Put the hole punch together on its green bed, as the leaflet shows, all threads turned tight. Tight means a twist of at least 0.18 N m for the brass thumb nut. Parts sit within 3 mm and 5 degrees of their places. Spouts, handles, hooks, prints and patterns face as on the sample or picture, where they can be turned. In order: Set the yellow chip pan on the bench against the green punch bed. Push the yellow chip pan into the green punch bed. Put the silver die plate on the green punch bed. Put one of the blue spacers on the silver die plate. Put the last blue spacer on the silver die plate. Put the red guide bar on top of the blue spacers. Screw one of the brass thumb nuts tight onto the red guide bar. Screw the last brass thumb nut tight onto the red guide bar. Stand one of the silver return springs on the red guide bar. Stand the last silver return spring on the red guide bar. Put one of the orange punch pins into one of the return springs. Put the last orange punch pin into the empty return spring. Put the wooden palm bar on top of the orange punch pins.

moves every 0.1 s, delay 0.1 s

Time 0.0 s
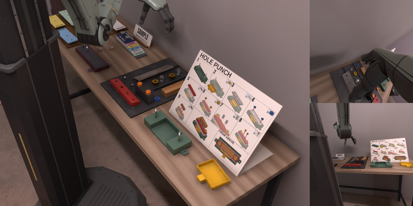C541 R500676584500600500591500458115t519487648i527625649m505626650r484626645e446645515

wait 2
Ri501500500m501500500r500488501
Ri502500500m502500500r500451492
Ri503500500m502500500r502430465
Rm502500500r503439438
Rr504471444
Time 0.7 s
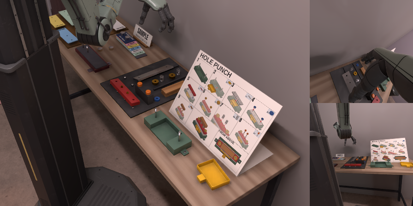C541 R500676584500600500591500458115t519487648i529625649m507626650r483577636e446645515

hold
hold
R501500498500499500500i500499500
R504499491500495500500t500504501i500494501m500496500r500500499
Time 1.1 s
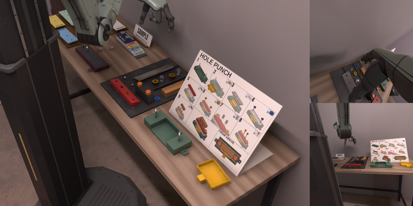C541 R500676584500600500591500458115t519487647i530625649m508626650r487548581e446645515

R508498483500490500500t500507501i500491501m500493500
R513497473500485500500t500510501i500489500m500490500
R518496465500481500500t500510500i500489500m500489500
R520495459500478500500t500510500i500490500m500489500
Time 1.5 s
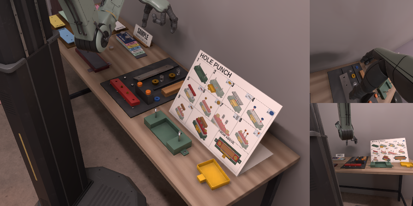C541 R504675577500600500596500472104t520494649i530615650m508619650r487548580e445648506

R521495457500476500500t500511500i500490500m500489500
R519496462500478499500t500511500i500489500m500489500
R516496469500483499500t500511500i500489500m500489500
R511497478500488499500t500511500i501489500m500489500
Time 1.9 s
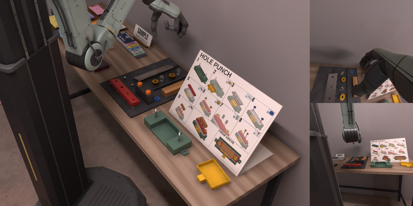C541 R513673559500600500600500507077t520507649i530602650m508605650r487548580e441652487

R507499485500491499500t500510500i500489500m500489500
R504500493t500510500i500489500m500489500
R501500498t500509500i500495500m500490500
Rt500508500i500496500m500495500
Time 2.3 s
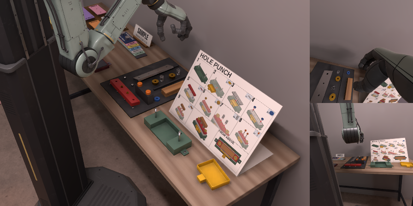C541 R516672551500600500598500521050t520520649i530588650m508591650r487548580e438653482

Rt500503500m500497500
Rt500503500
Rt500507499i500496499m500495499r500500499 B499500500
Rt500501500i501500500m500499500r499500500 B490500500
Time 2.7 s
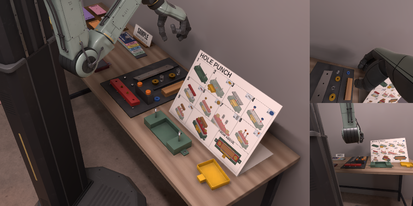C541 R516672552500600500598500521039t520526649i530584650m508585650r487548580e438653482

Ri500501500 B477500499
R497499501500500500500t500498500 B464500499
Rt500499500 B457500499
Rr501500500 B456500499
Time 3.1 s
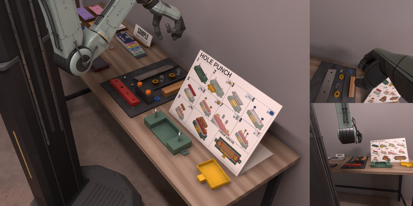C541 R509672555500600500598500520037t520528649i531584650m508584650r486548580e430653485

B462500499
B473500499
B488500499
B499500496
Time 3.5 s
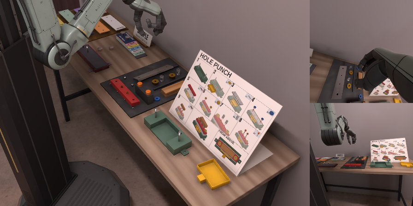C541 R492672562501600500598499520037t520528649i530584650m508584650r487548580e415653492

B502500489
B501500480
B500500471
R498499500 B499500463
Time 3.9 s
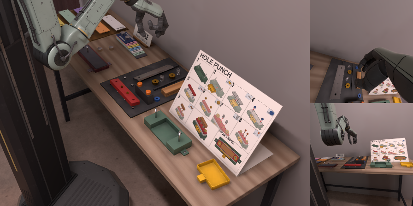C541 R496672558500600500599500517037t520528649i530584650m508584650r487548580e414653492

B499500456
B500500450
B500500445
R501500499 B500500441
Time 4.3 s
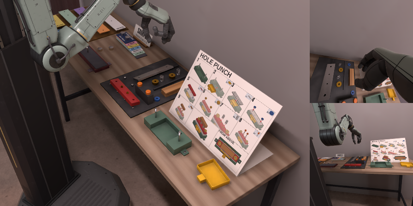C541 R502672545500600500600500504037t520528649i530584650m508584650r487548580e413653489

B500500439
B500500437
B500500436
B500500436
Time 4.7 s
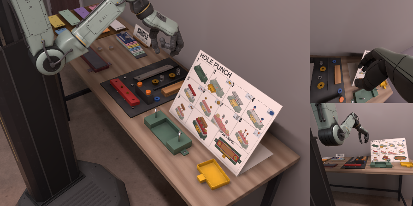C541 R509672523500600500599500485037t520528649i530584650m508584650r487548580e412653485

B500500438
B500500441
B500500445
B500500450
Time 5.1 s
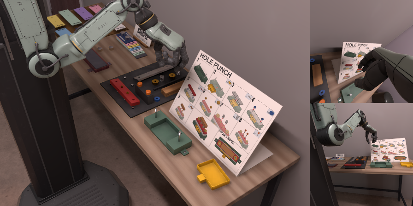C541 R512672500500600500594500466037t520528649i530584650m508584650r487548580e409653482

B500500457
B500500464
B500500471
R500500501 B500500479
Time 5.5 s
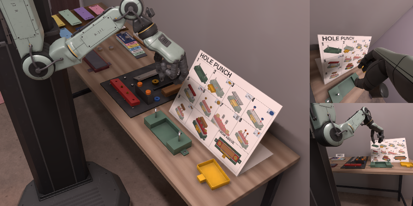C541 R511672483500600500588500453037t520528649i530584650m508584650r487548580e407653480

B500500488
R500500501
hold
hold
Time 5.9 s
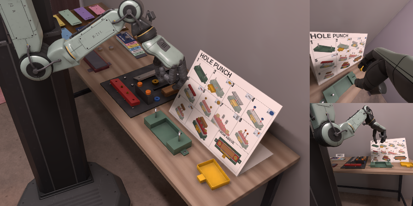C541 R511672478500600500586500449037t520528649i530584650m508584650r487548580e406653479

hold
R503507491500496500500
R508515480500491500500
R512523470500486500500
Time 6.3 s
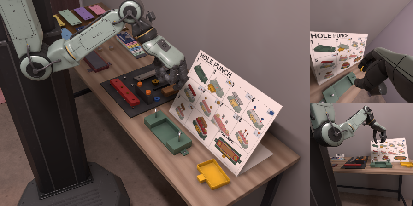C541 R511673477500600500588500452037t520528649i530584650m508584650r487548580e406653479

R514528463500483500500
R516531459500481499500
R517532457500480499500
R517532456500480499500
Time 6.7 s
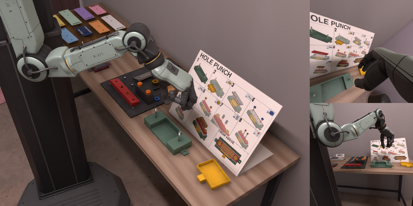C541 R518685462499600500597501475037t520528649i530584650m508584650r487548580e406653477

R517532456500480499500
R516532458499480499500
R515529461499482499500
R515527463500483499500
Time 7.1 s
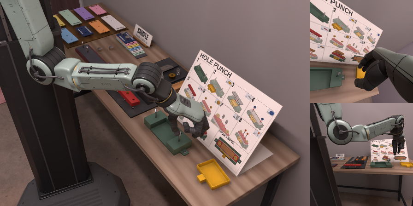C541 R525700443499600500600501506037t520528649i530584650m508584650r487548580e417651471

R513525466500484499500
R512523469499486499500
R511520473499488499500
R508516478499490500500
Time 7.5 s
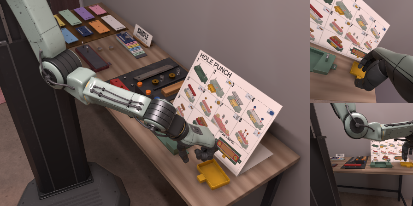C541 R531712428500600500595500531037t519528649i530584650m508584650r487548580e431646459

R505511484500493500500
R503505492500496500500
R501501498
hold
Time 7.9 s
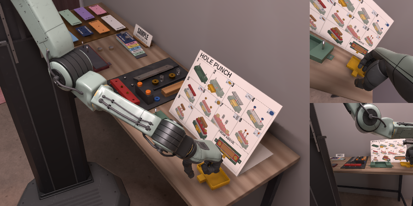C541 R534717420500600501591500542037t520528649i530584650m508584650r487548580e440641451

hold
R505509505
R510517509
R509519508
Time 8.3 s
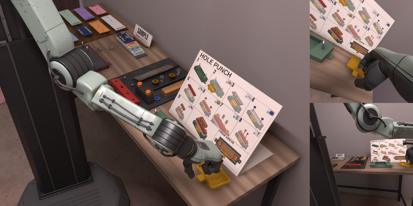C541 R534719421500600500591500542037t520528649i530584650m508584650r487548580e440641451

R504518504
R501515501499500499500
R500512500
R499507500
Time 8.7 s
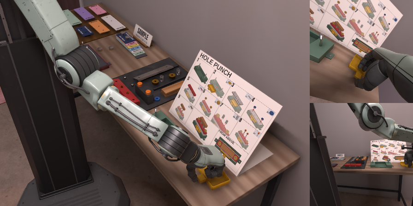C541 R537727423500600500591500542037t520528649i530584650m508584650r487548580e444639450

hold
hold
Rt500501500i500499500m500498500
Rt500505500i500496500m500495500
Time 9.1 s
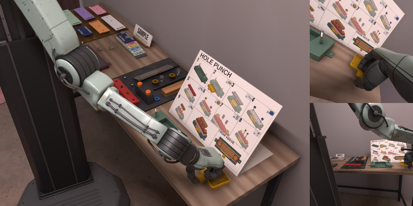C541 R537728423501600500591500542037t520528649i530584650m508584650r487548580e445638449

hold
Rt500504500i500496500m500495500
Rt500501500i500496500m500495500
Rt500499500i500495500m500495500
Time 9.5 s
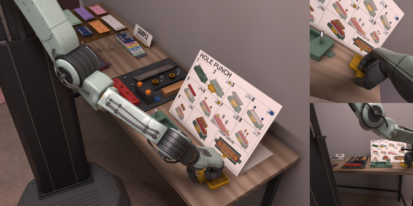C541 R537728423501600500591500542028t520532649i531581650m508578650r487548580e445638449

Ri500495500m500495500
Ri500495500m500495500
Ri500495500m500495500
Ri500495500m500495500
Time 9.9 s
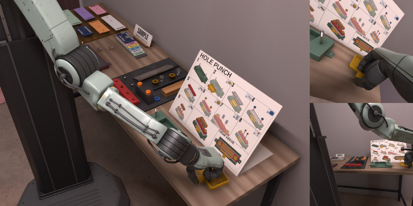C541 R537728423501600500591500542024t519530649i531575650m508572650r487548580e445638449

Ri500495500m500500499
Ri500495500
Ri500495500
Rt500506499i500498499m500498500
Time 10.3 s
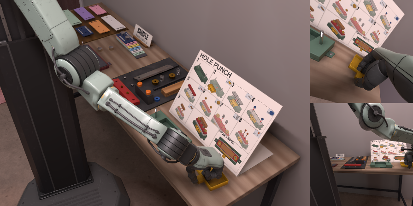C541 R537728423501600500591500542023t519529649i531570650m508571649r487548580e445638449

Rt501512498i499497498m500496499r500500498
Rt501518496i499495497m500493498r500500496
R500499500t502518496i498493497m500493497
R500489501i499492498m500492497r500500496
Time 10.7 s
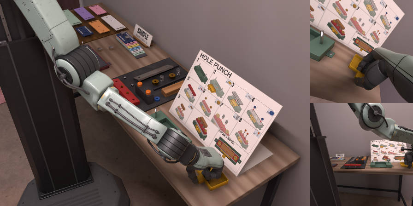C541 R537728423500600500591500542020t519531649i531570650m508571650r487548577e445638449

R500476501r500500497
R497465503m499492497r500500497
R496457504r500500497
R495451505
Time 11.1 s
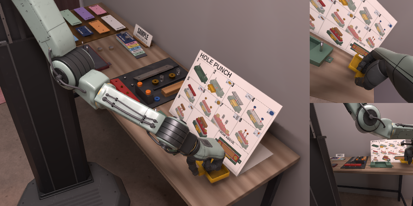C541 R536716424501600499591500542019t520531649i531570650m508570650r487548573e441641452

R495446506501499501500r500501497
R493442509
R489441512501498500500r500501497
R482446519500497500500
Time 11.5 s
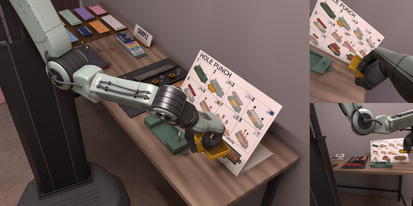C541 R533691427501600499590500543019t520531649i531570650m508570650r487549570e436644455

R474456529500497501500r499501498
R467469537501497501500
R461484543501496501500
R459498546501495501500r500501500
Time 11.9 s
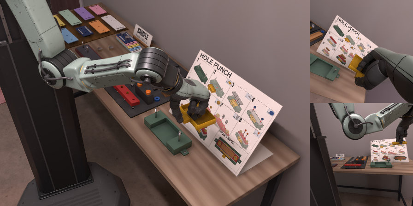C541 R521674441502600499588499547019t520531649i531570650m508570650r486550568e428648462

R459511546501495501500
R463526542501495501500
R470542534501496501500
R478553524
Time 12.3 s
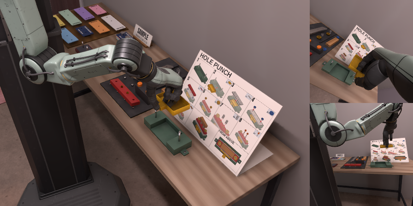C541 R504682460501600499585500553019t520531649i531570650m508570650r486551568e410653474

R487559514501498500500
R492558509
R494551506
R496540505
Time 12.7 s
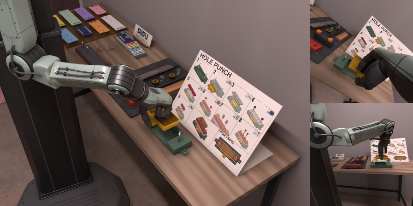C541 R498707466500600500584500555019t520531649i531570650m508570650r486551568e397653479

R497528503
R499516501
R500507500
hold
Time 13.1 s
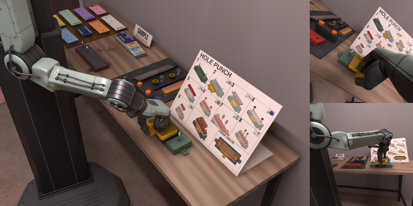C541 R497718468500600500584500555019t520531649i531570650m508570650r486551568e396653480

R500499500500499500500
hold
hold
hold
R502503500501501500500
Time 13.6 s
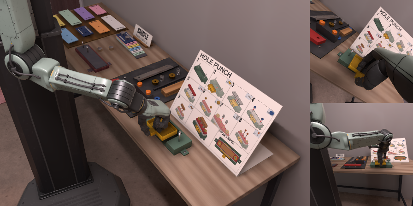C541 R497718468500600500583500555019t520531649i531570650m508570650r486551568e396653480

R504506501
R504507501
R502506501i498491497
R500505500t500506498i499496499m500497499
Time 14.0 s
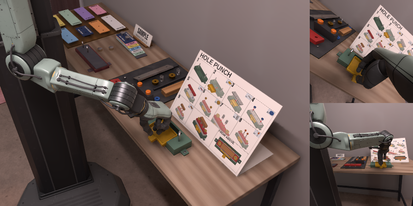C541 R499720468500600501584499555001t521544646i530564648m508564647r486551568e397653480

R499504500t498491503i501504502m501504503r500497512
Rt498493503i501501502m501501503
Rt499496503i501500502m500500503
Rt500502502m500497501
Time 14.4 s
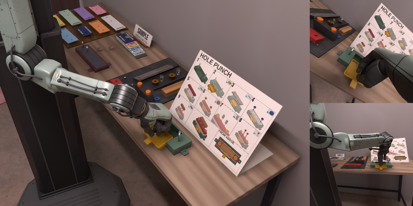C541 R499722468500600501584499555004t520541647i530564649m508565649r486548577e397653479

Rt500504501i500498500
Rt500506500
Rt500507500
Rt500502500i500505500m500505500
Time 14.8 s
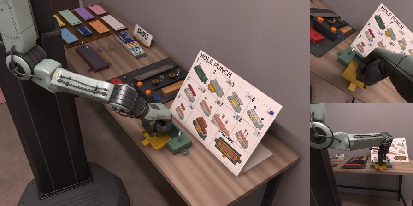C541 R499722468500600501584499555000t520544649i531562650m508562650r486548580e397653479

R497499498501500499500t500496500i500509500m500508500
R495499497502500497500t500491500i500511500m500511500
R494500496502500497500t500489500i500511500m500511500
R494500496502500497500t500488500i500511500m500511500
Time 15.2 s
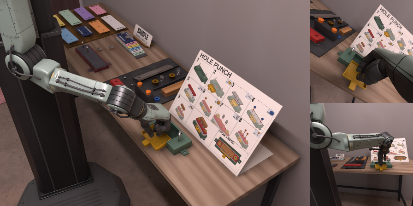C541 R498721467503600502584497555007t519543649i531570650m508570650r486548580e396653480

R494500496502500497500t500488500i500511500m500511500
R494501496501500497500t500489500i500510500m500510500
R494501496501500497500i500507500
R494502496502500497500
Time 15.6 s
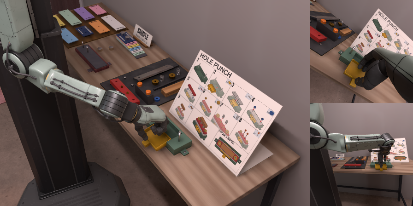C541 R495722466507600505583491555035t519529649i531583650m508583650r486548580e394653482

R494503496502500497500
R494503497502500497500
R494503497502499497500
R495504496502499498500
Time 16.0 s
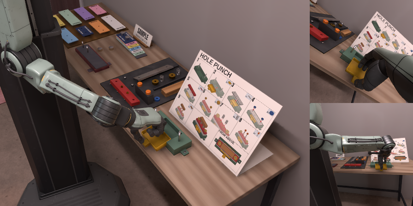C541 R493723464512599508583485554042t519526649i531587650m508586650r486548580e392653483

R497507498501500499500
R499509500
R501509501
R502508501
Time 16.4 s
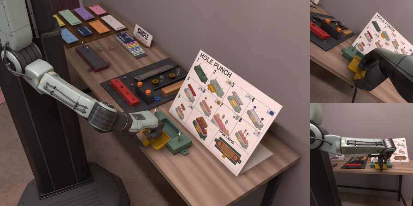C541 R491725463515598510582482554042t519526649i531587650m508586650r486548580e392653484

R504504503
R507501505
R509499505
R509498506
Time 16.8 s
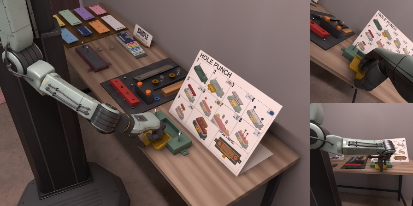C541 R493728465514599510582483554042t519525649i531587650m508586650r486548580e393653483

R509498506t500503499
R510498506
R510497506
R508497506
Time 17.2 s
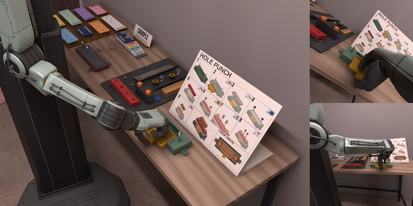C541 R497727467514599509582483555042t520525649i531587650m508586650r486548580e395653481

R507498506
R508499506
R508499505
R507499504
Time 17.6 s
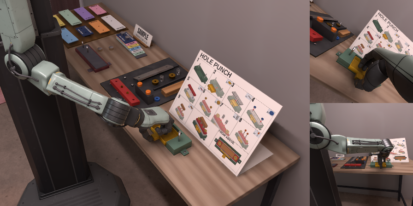C541 R501726470514599509582483555042t519526648i531587650m508586650r486548580e396653480

R504500503
hold
Rt500503500
Rt500504500
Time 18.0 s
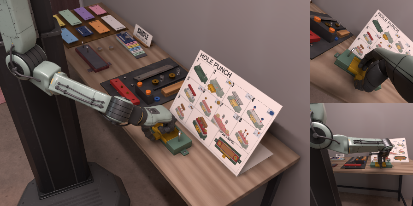C541 R503726471514599509582483555044t519523648i531587650m508586650r486548580e397653480

Rt501501500i500503500m500504500
Rt501497500i500507500m500507500
Rt501494500i500508500m500508500
hold
hold
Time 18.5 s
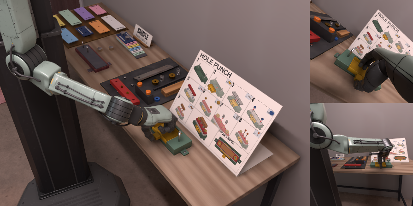C541 R503726471514599510582483555053t520520649i531593650m508593650r486548580e397653480

Rt500499500
R500497500
R500488500
R501478502500498500500
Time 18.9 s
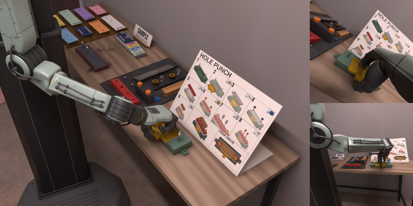C541 R503725471514598510582483555059t520517649i531595650m508595650r486548580e397653480

R508470511499492501500
R515466522499486501500
R516469536499480502500
R513476548498475502500
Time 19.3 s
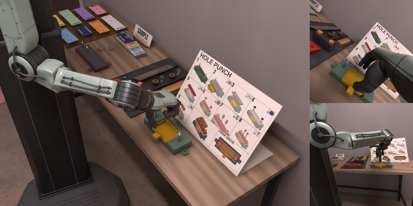C541 R507711478512599510573484567059t520517649i531595650m508595650r486548580e400653478

R505487556498475502500
R498496560499476502500
R495500562499476501500
R495502562499475501500
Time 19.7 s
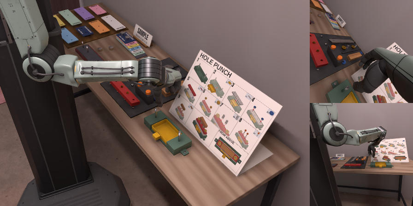C541 R508706503505599509543489590059t520517649i531595650m508595650r486548580e410653477

R495504561498474501500
R494507561498473501500
R492510561498472500500
R492513560498471500500
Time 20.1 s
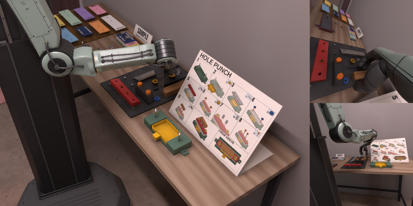C541 R506709530501600506505494600059t520517649i531595650m508595650r486548580e422651481

R491514558498471500500
R492513555499472499500
R493512548499476499500
R494510540499480500500
